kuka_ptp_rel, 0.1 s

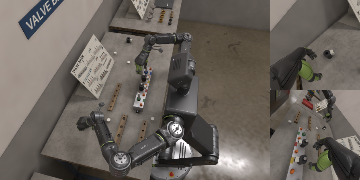R joints 86 94 -67 130 122 -71 -31, 300 -276 178, 1 2 -100, 38 92 2, 54, tips 15 12 124, 24 81 125, 6 81 125, -10 40 65, -22 40 58. L joints 110 50 -113 106 68 -58 60, 543 216 112, 0 1 -100, -100 6 0, 60, tips 15 -9 124, 24 -85 125, 6 -84 125, -10 -40 66, -22 -39 60. Torso joints 350. Base. Camera 120 680 1212, 15 -59 -80, -97 -23 -1

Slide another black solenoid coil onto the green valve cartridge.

R: PTP_REL {A1 3.56, A2 2.14, A3 -2.31, A4 -0.47, A5 -2.52, A6 -0.37, A7 4.55}
R: GRIP(54.2)
L: PTP_REL {A1 -1.74, A2 -3.42, A3 0.27, A4 -3.41, A5 -0.13, A6 1.20, A7 0.28}
L: GRIP(60.4)
